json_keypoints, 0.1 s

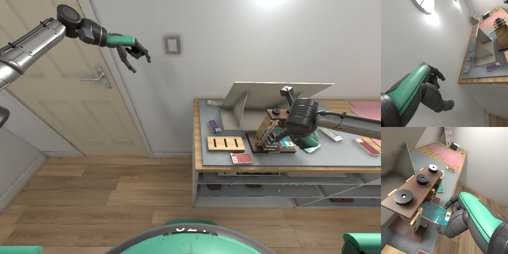R 395 -368 155, 26 2 -96, 1 -100 -2, 27, tips 14 17 124, 15 74 125, 7 45 63, -10 43 56, -22 42 51. L 649 207 335, 19 -28 -94, -53 78 -34, 38, tips 15 -10 124, 15 -83 125, 6 -44 74, -10 -40 66, -22 -39 59. Base. Head 0 45. Camera 98 0 547, 68 0 -73, 0 -100 0
{"right": {"points": [363.3, -370.6, 270.4, 394.6, -344.2, 155.2, 395.1, -391.4, 154.2], "thumb": [14.3, 17.2, 124.3], "index": [14.7, 74.2, 125.2], "middle": [6.5, 44.5, 62.7], "ring": [-10.0, 43.1, 55.9], "little": [-21.8, 41.9, 50.5]}, "left": {"points": [625.8, 240.7, 447.4, 633.3, 229.5, 324.7, 664.1, 184.0, 344.6], "thumb": [14.7, -10.0, 124.3], "index": [15.4, -83.2, 125.3], "middle": [6.2, -43.7, 73.9], "ring": [-9.8, -40.0, 66.1], "little": [-21.5, -39.4, 59.3]}, "base": [0.0, 0.0, 0.000], "head": [0.001, 0.785]}

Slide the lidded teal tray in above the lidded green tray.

{"right": {"points": [371.4, -370.6, 270.1, 402.9, -351.7, 154.7, 403.2, -383.9, 154.0], "thumb": [16.2, 38.9, 119.5], "index": [17.3, 53.5, 120.4], "middle": [6.5, 44.6, 62.6], "ring": [-10.1, 43.4, 55.8], "little": [-21.4, 41.9, 50.5]}, "left": {"points": [626.0, 240.8, 447.3, 633.5, 229.5, 324.6, 664.2, 184.3, 344.4], "thumb": [14.8, -10.0, 124.3], "index": [15.4, -83.0, 125.3], "middle": [6.3, -43.8, 73.8], "ring": [-9.8, -40.0, 66.2], "little": [-21.3, -39.5, 59.3]}, "base": [-0.1, 0.0, 0.000]}
